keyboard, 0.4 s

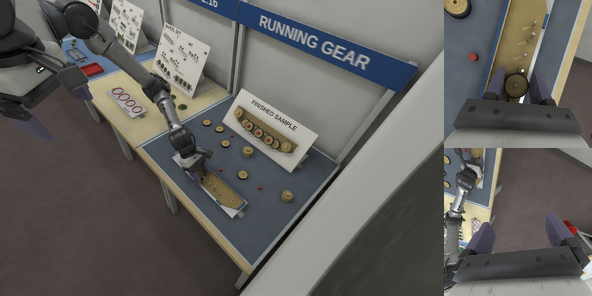R -268 262 295, 6 100 3, -26 5 -97, 94. L -47 754 500, 45 82 -35, -62 0 -79, 46. Base. Camera 799, 4 76 65, 100 -5 0

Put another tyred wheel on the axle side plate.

L> f3 z11
